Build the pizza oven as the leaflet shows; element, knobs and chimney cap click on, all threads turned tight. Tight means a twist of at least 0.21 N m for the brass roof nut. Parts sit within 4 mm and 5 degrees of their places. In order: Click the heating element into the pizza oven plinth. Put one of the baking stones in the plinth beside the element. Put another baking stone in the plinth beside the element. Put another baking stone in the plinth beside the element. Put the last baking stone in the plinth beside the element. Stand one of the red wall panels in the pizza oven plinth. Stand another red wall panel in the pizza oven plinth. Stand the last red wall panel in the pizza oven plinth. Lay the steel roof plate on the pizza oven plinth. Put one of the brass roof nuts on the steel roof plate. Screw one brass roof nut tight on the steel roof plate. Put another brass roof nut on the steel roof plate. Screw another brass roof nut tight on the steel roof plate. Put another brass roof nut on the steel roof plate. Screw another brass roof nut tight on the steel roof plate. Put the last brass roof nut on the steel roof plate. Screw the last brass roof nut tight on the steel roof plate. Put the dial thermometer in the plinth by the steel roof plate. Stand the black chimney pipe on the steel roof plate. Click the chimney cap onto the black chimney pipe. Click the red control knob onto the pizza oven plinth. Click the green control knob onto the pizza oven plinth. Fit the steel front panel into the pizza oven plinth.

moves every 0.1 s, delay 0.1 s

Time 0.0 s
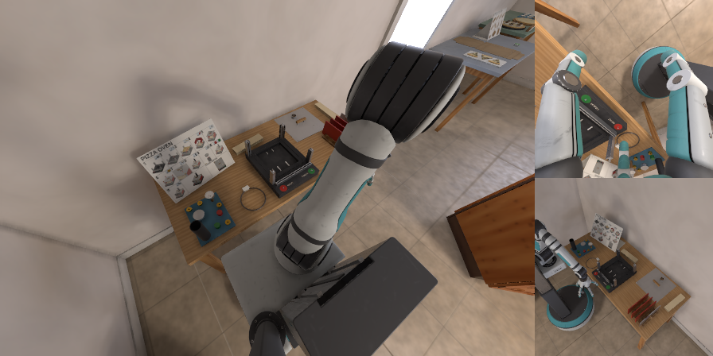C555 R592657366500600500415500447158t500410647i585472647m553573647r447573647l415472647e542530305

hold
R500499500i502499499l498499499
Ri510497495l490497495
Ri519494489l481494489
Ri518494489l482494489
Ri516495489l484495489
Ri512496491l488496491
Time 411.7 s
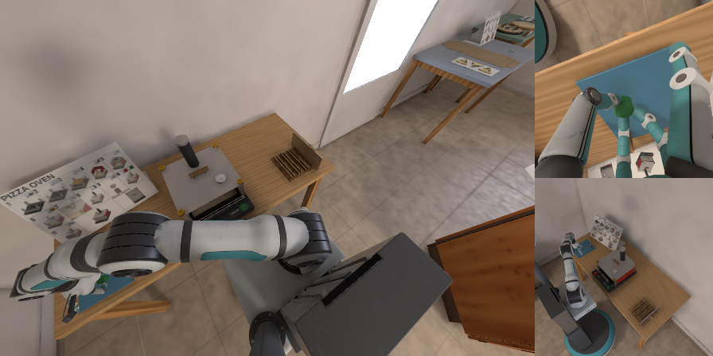C555 R344690267485598509425483564024t500481646i595469642m512516645r488516646l406469643e444580273

R545476527500505500500i498501501
R548476528500506500500t500521487i498501501m489484489r512485489l502501501
R549476529500506499500t500523485i498501501m488482487r513483487
R549477529500507499500t500525483m486480486r514481486
R548477530500507499500l501500500
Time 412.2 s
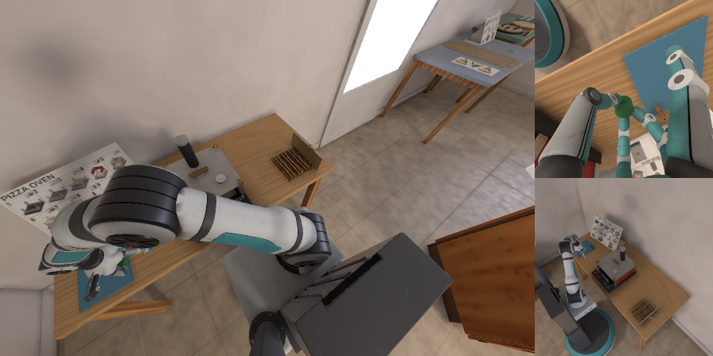C555 R367677281485598510431483571024t500481646i591471645m512516645r488516645l409471645e459554279

R548477529501507499500i499500500
R548477529501508499500l501500500
R548477529500508499500
R548476529500508499500
R548477529500508499500
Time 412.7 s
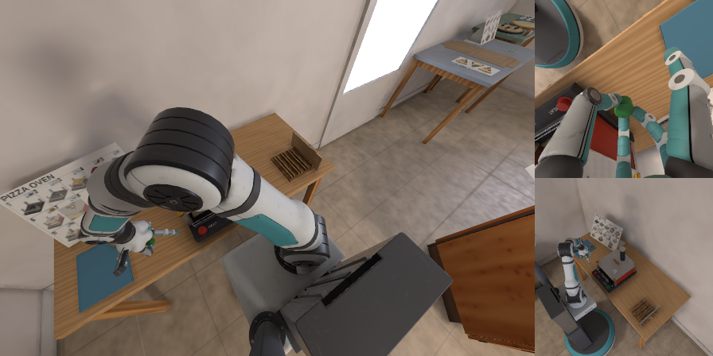C555 R393665297487598512442483579023t500481645i589471645m512516646r488516645l410471645e479538285

R548478529500507500500
R548481529500507500500
R547487529501506499500
R545494528501506499500
R543500526500505499500
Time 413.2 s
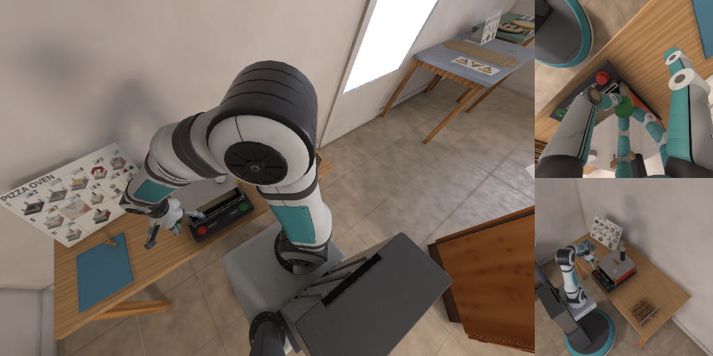C555 R418655312489598513453483586023t500481645i589471645m512516646r488516645l410471645e502528287

R537502523500504499500
R527502517
R516501510501502500500
R508500505t500520488i499500501m489484489r511485490l502501501
Rt500517490m490486490r510487491
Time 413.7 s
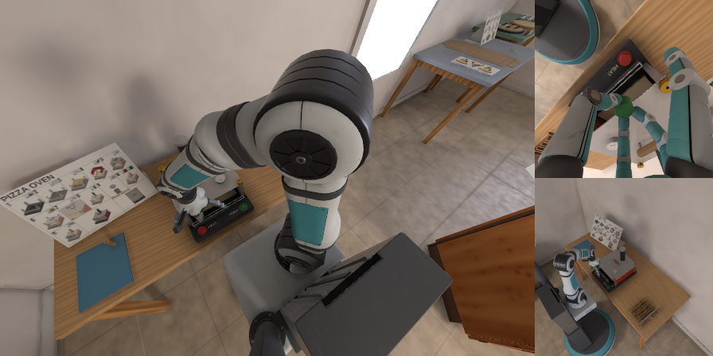C555 R435656323490598514458483589023t500481645i589471645m512516646r488516645l410471645e512526287

R501499500500500499500i499500500m490486491l501500501
hold
hold
hold
B499497500
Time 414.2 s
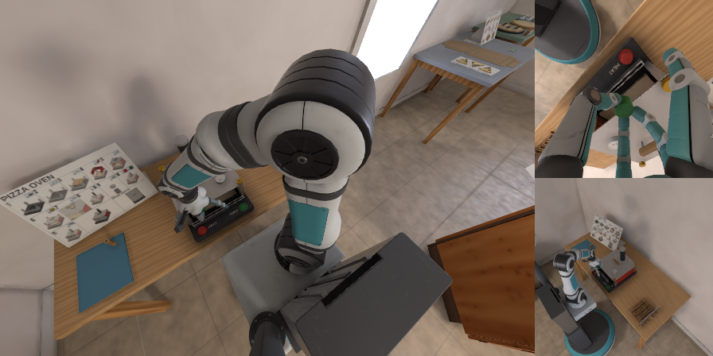C555 R436656323491599514458483589024t500480646i588471645m512516646r488516645l411471646e513526287

B497488500
B493475500
B489462500
R504498501500500501500 B486453500
B485447500
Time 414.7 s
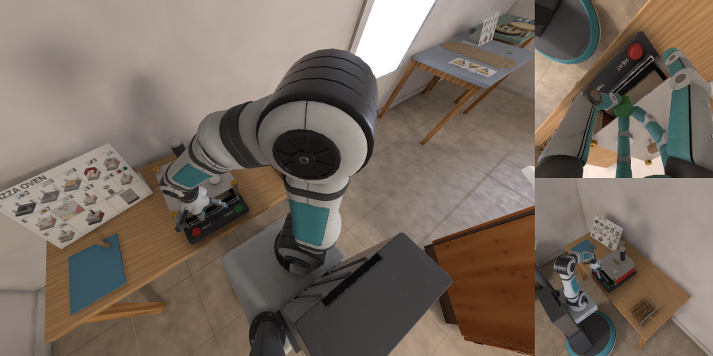C555 R437656323491599514458483589024t500480646i588471645m512516646r488516645l411471646e515526287

B485446499
B485450499
B487457500
B490466500
B494477500
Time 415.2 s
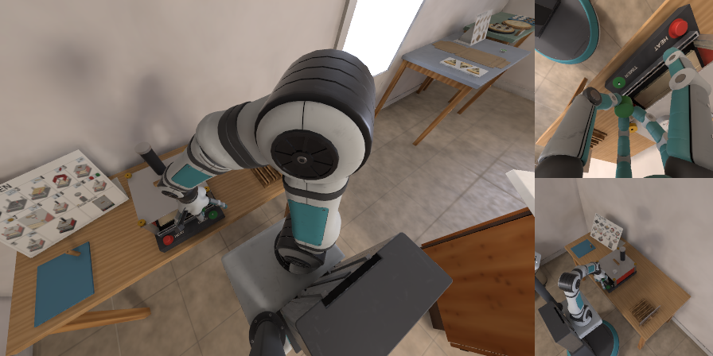C555 R435656323490598514458483589024t500480646i588471645m512516646r488516645l411471646e512526287

hold
hold
hold
hold
hold
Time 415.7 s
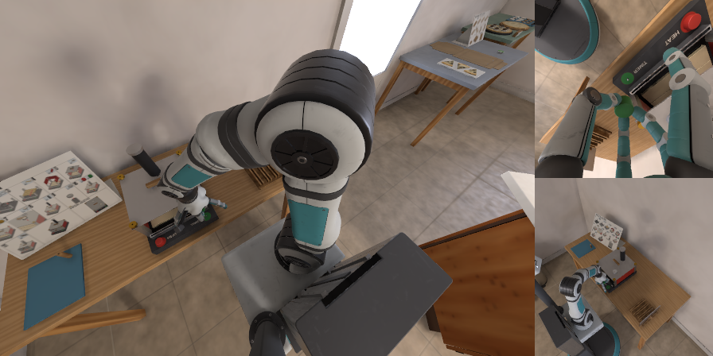C555 R436656323491598515458483589024t500480646i588471645m512516646r488516645l411471646e513526287

hold
R502504500
R500512500
R500523500
R500533500
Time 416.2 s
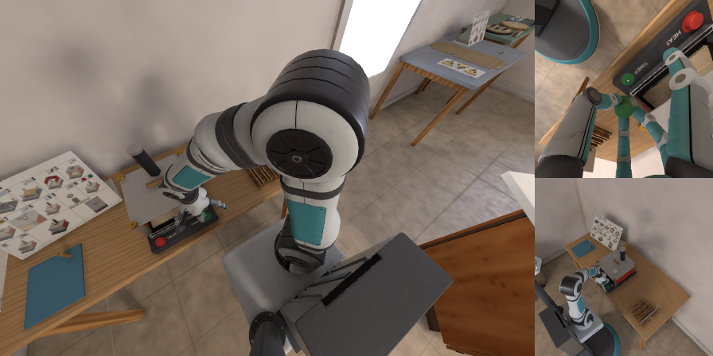C555 R435658323490598515458483589024t500480646i588471645m512516646r488516645l411471646e510527288

R500536500
R500533501500499500500t501519489i501500500m489485490r511486491l499500499
R497526507t501522487m488483488r512484489
R494519512500500501500t501524485m487481486r513482487l500500499
R492514514t501519488i499500501m489485489r511486490l501500500
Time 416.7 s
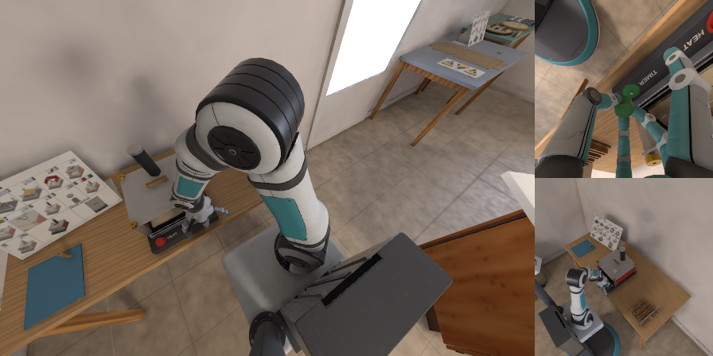C555 R434676324491599514458483589024t500481646i589471645m512516646r488516645l411471645e495531294

R493510513t501517490m490486490r510487491
R495505508t501517490i499500500
R499501503t501518490
hold
hold
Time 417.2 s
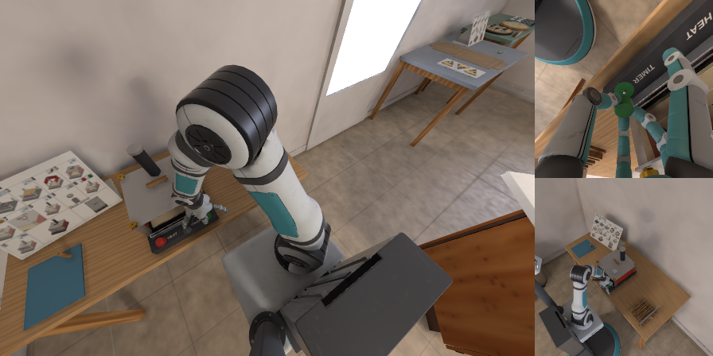C555 R431681329490599514458483589024t500480646i588471646m512516645r488516645l412471645e489534298

hold
hold
hold
R499506502
R496513504
R496516504
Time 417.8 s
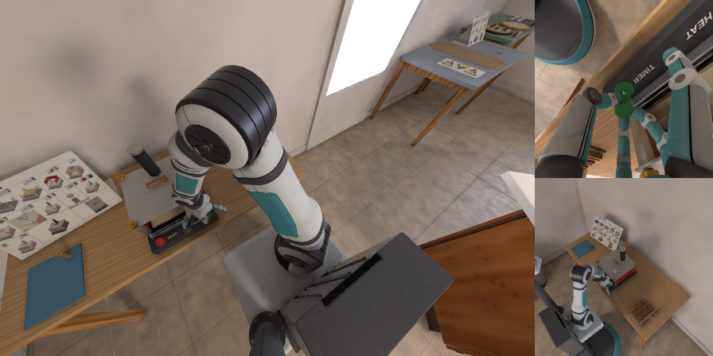C555 R431681329490598514458483589024t500480646i588471645m512516645r488516645l412471645e488535298

R498515502
R500512501
R501508500
R501506500
R501506500
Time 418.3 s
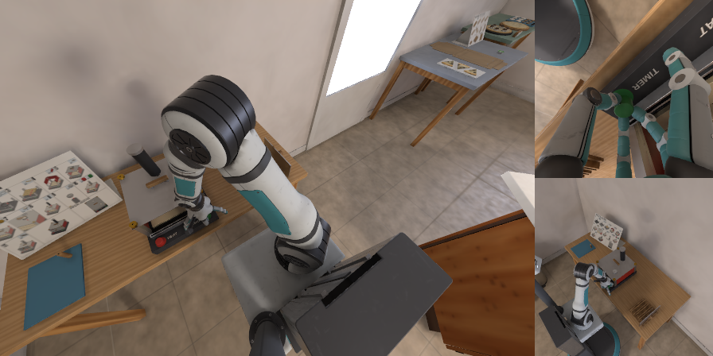C555 R429689331490598514458483589024t500480646i588471645m512516645r488516645l412471645e481539302

R501506500t501521487i501500500m489485489r511486490l499500500
Rt501519489m491487491r509488492
Rt501520488m490486491r510487491
Rt501523486m489484489r512485490
R501499500t501519489m491487492r510488492
Rt500506497m497495498r503496498
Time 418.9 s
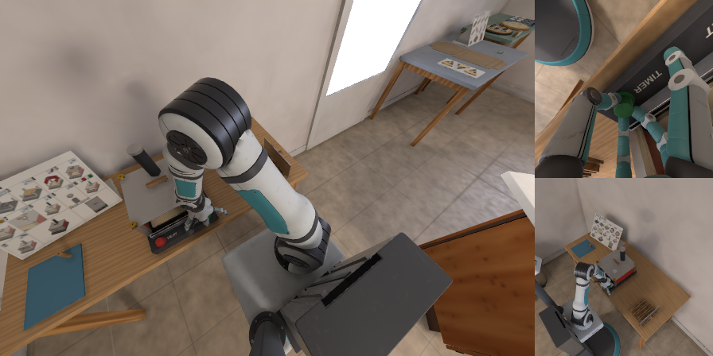C555 R429691331490598514458483589023t500480646i589471645m512515645r488515645l411471645e480540302

R501498500t500499500m500501500r499500500
Rr499500500
Rt500500499m500501500r500501500
Rt500500499r500501499
Rt500499499m501502499r499502499
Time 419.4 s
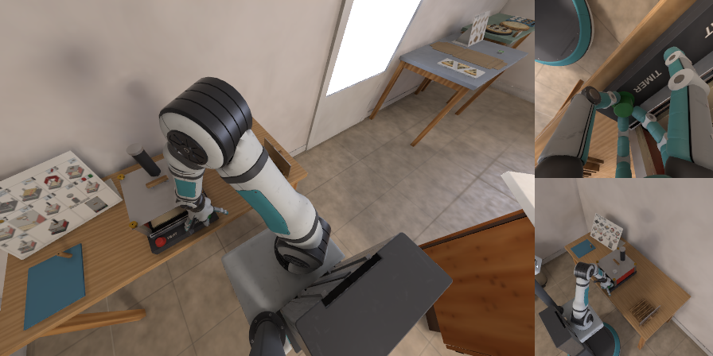C555 R429691331490598514458483589027t500478647i589471645m513516645r487517646l411471645e480540302

hold
Rt500499500m502502500
R501495500
R501491500m502502501
R501487500i507498497m501502501r500500501l493498497
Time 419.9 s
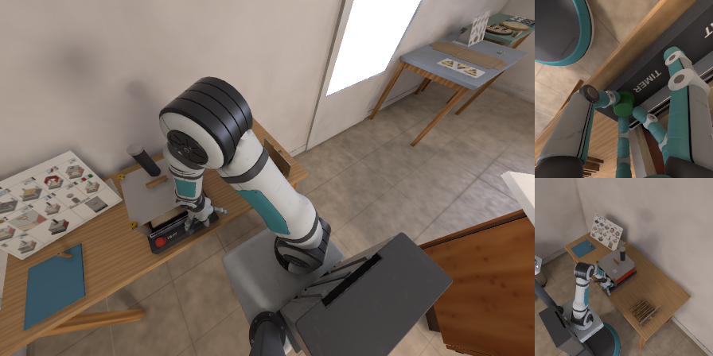C555 R429690331490598515458483589030t500476646i589471645m514518645r486518645l411471645e481539302

R502485500t500499500i513496492r500501501l487496492
R501489499i516495490m500501501l485495491
Rt500499501i515495489m500501501r500501501l487496491
R501499500i511496492m500501501r499501501l488496491
Rt500500501i508497493r500500501l491497492
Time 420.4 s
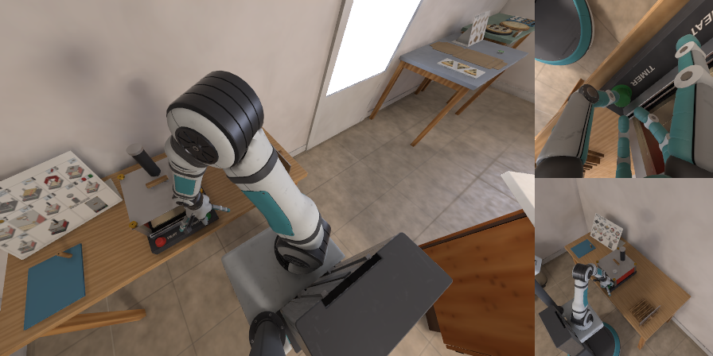C555 R429685331490598514458483589033t500476646i602467638m515520646r486519646l398467638e484537300

Rt500504500m498497500r503497500
R501499500t500506500m497496500r503496500
Rt500506500r503496500
Rt500505500m497496500r503496500
Rt500506500m497496500r503496500
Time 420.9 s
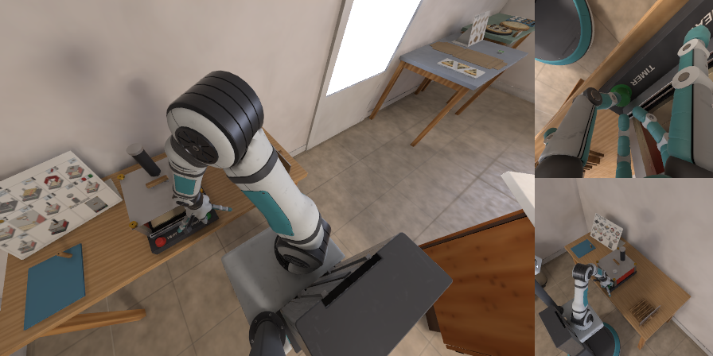C555 R429685331490598514458483589026t500480647i609464632m513517647r488517647l389464631e484537300

Rt500506500m497496500r503495500
Rt500506500m497496500r503495500
Rt500505500m497496500r503495500
Rm497496500r503496500
Rt500503499m498498499r502498499l498499498
